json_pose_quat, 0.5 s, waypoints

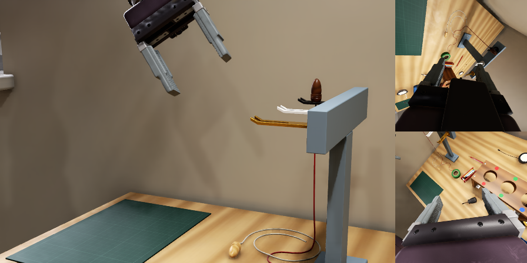R 293 -174 1072, 58 35 -73, 41 -91 -11, 94. L 450 197 1041, 48 -40 -78, 83 -8 55, 75. Base. Camera 474 -495 1085, -3 98 -19, 100 3 -1
{"right": {"position": [0.293, -0.174, 1.072], "rotation": [0.126, -0.914, -0.177, -0.343], "gripper": 0.094}, "left": {"position": [0.450, 0.197, 1.041], "rotation": [0.323, 0.732, 0.596, 0.066], "gripper": 0.075}, "base": [0.000, 0.000, 0.000]}

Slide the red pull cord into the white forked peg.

{"right": {"position": [0.292, -0.174, 1.072]}, "left": {"position": [0.475, 0.193, 1.048], "rotation": [0.290, 0.834, 0.453, 0.124], "gripper": 0.072}, "base": [0.000, 0.000, -0.001]}
